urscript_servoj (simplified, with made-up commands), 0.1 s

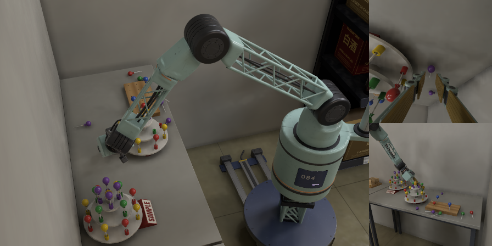R joints 67 49 96 -64 47 -50, 160 -888 55, -56 -37 -74, 55 -83 0, 33. Torso joints 50. Base. Camera 1372 -430 1397, -72 -7 -69, -11 99 0
servoj([1.1759, 0.8599, 1.6759, -1.1178, 0.8167, -0.8717])
rq_move(206)
set_torso([0.050])
set_base([0.000, 0.000, 0.0000])

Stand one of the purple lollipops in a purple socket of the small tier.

servoj([1.1767, 0.8760, 1.6805, -1.1359, 0.8079, -0.8467])
